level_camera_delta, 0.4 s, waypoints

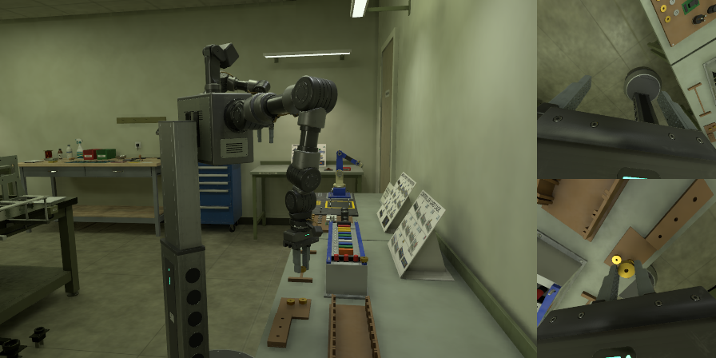R 93 456 1213, 1 100 0, -74 0 -68, 26. L -20 127 2283, 0 100 0, 54 0 -84, 110. Base. Camera 605, 0 15 99, 100 2 0

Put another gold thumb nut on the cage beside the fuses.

R534469542500424500474 L500500500 B500500500
